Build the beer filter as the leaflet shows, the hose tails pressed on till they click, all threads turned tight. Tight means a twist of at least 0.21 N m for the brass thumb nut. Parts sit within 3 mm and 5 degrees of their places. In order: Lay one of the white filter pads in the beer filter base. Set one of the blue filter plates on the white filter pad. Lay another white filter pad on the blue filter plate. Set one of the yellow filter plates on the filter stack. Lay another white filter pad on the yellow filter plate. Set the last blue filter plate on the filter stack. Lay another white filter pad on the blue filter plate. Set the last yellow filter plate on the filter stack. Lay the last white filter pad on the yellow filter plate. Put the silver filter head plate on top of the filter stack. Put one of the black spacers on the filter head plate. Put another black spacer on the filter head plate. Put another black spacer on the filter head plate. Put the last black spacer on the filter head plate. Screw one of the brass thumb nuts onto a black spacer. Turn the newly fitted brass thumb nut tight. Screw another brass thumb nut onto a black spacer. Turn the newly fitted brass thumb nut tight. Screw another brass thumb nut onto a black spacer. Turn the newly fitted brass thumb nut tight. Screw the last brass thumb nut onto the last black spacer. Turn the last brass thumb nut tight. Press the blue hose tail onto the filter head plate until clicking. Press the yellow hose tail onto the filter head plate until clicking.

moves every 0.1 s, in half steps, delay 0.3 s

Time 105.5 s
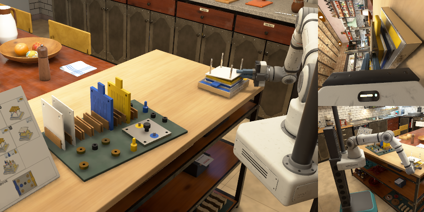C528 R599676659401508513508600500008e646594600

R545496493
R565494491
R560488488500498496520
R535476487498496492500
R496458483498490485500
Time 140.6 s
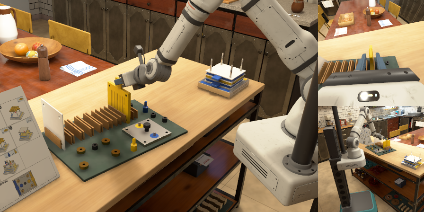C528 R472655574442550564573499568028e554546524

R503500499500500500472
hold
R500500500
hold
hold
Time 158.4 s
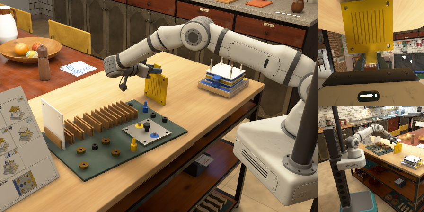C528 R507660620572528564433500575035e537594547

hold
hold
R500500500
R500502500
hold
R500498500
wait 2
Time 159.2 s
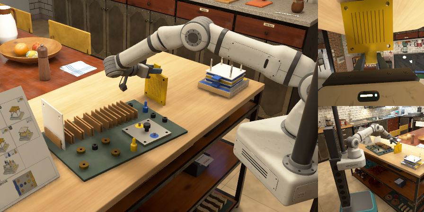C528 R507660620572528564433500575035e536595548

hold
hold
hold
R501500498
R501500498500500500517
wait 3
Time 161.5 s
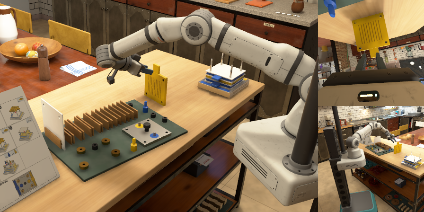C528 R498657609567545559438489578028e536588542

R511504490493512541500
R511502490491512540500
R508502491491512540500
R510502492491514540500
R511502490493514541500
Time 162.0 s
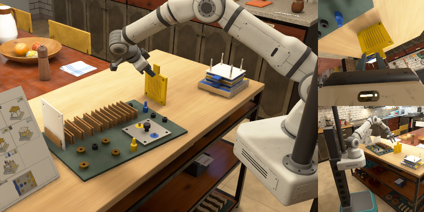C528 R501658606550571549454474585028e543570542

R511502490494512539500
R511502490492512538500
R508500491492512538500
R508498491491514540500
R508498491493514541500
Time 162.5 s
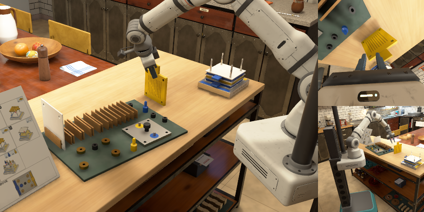C528 R503659604528588540475467591028e554555543

R510500492494514539500
R510500492494514539500
R510498492492514538500
R510496492494514539500
R510496492494514539500
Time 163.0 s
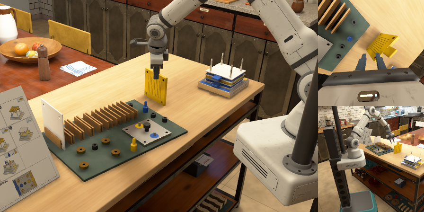C528 R506659601501595532498468595028e565544543

R509498489497516538500
R510496492497518538500
R511496490500518538500
R511496490500518538500
R509496489501518536500
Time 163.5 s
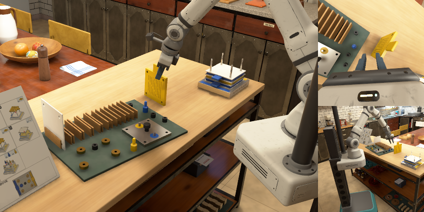C528 R508658599473591530521475595028e574536542

R510496492504522535500
R512496493507524533500
R513496491507524533500
R513494491507524533500
R513494491507526533500
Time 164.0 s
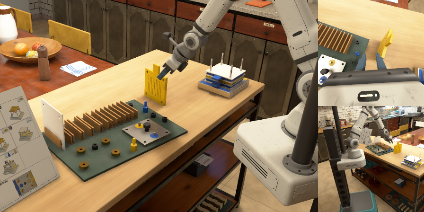C528 R511657597452579538544484588028e580533542

R513496491508526531500
R513496491508526529500
R512496493509524527500
R510496495506518520500
R508496498505512515500
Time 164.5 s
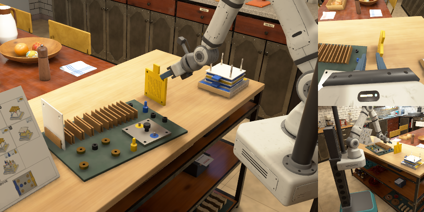C528 R514656595443562554564492577028e578534540

hold
R501500498
hold
hold
hold
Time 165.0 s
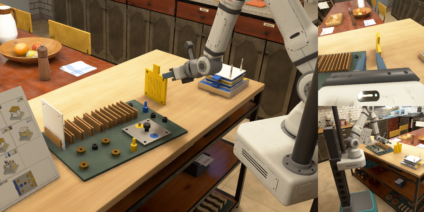C528 R516655594442550565575500567028e574536540

R496498514
R492496531
R486492560
R481492578498502499500
R475496584
R473504573
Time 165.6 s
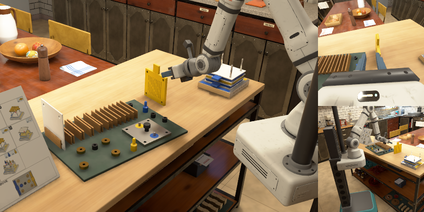C528 R515654598442550564574500567028e574536541

R470514559
R470520547
R473522535
R479518525
R488510511
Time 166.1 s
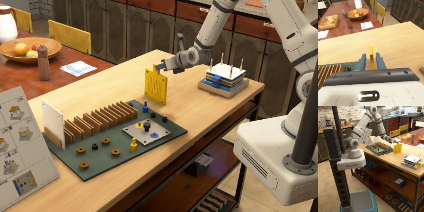C528 R508656616443551564575500566028e574541550

hold
R500498500
R500498500501500498472
hold
hold
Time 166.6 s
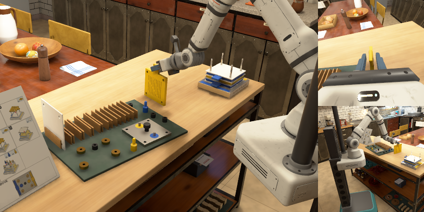C528 R504659621443551565575500566028e570546553

hold
hold
hold
hold
hold
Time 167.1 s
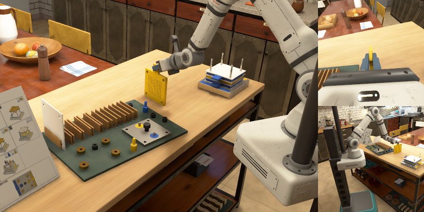C528 R504659621443551565575499566010e570546553

R500484500
R502468501499500502500
R506442506498500506500
R515432514495498511500
R527434536490496520500
R542450557484494528500
R555470573481494533500
R564486579479494534500
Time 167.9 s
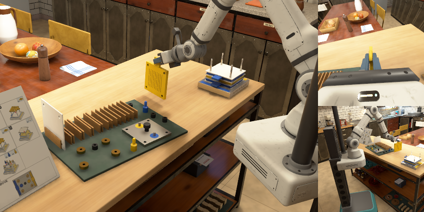C528 R505650622441550564575503566010e576540551

R569498577477494533500
R572502577475492532500
R577506573475492529500
R581506570473490528500
R583506563471490527500
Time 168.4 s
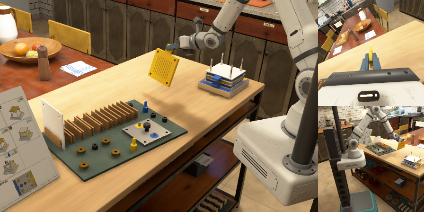C528 R519642639426542552566534567010e590541563

R586506559471490524500
R587506558469490523500
R590506555469490523500
R593508552469490523500
R595506549469490523500
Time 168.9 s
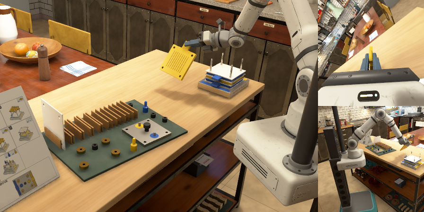C528 R539644656413533536549564559010e605550579

R596504547467492522500
R597504545466494523500
R600502540466494523500
R601504536466496523500
R601506531467498522500
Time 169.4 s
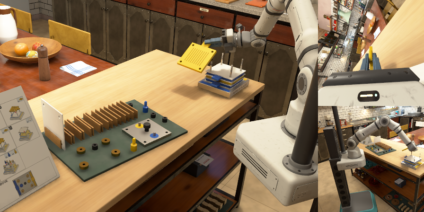C528 R560646668405525521532584544010e621565592

R599512527465500521500
R588522523468502517500
R575534517471502515500
R544538509482502510500
R521534504491500506500
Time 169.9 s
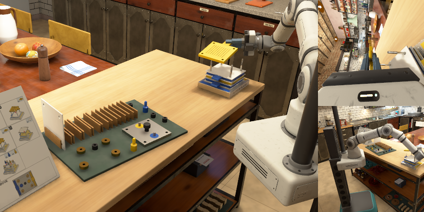C528 R585647677401511512513598518010e637583599

R502520501
hold
hold
hold
R500498500497500501500
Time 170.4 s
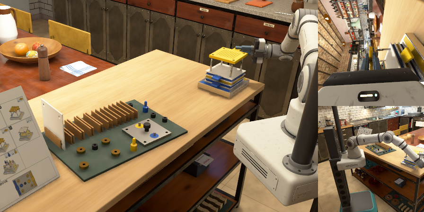C528 R598656681401504511504600501010e643596601

hold
R501502498
R501506498500502500500
R500508500
R500508500
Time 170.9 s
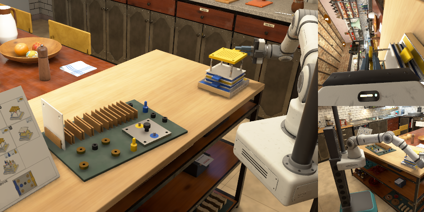C528 R598656681401504511504600500010e643596601

R498508499
R500508500
R500506500
R501506498
hold
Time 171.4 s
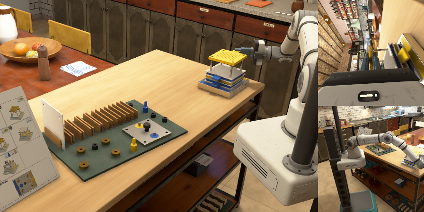C528 R598658681401504512504600500010e643597602

hold
R500498500
hold
hold
R498508499
R498520499
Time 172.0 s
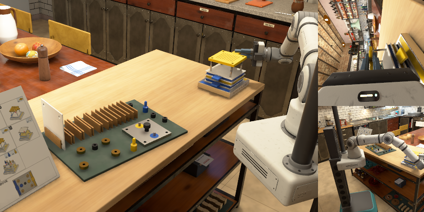C528 R598660681401504512504600500010e643598602

R498538499499500502500
R500550500
R500552500498500503500
R500540500498500506500
R501528498498500506500
R501520498498500506500
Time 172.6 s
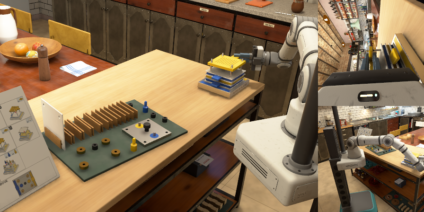C528 R598666681401504512504600500010e643604603

R503512499
hold
hold
hold
R498500499500500500510
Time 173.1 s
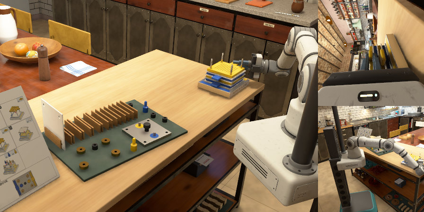C528 R598674680401500512500600499010e643613603

R498500499500500500505
hold
hold
hold
hold
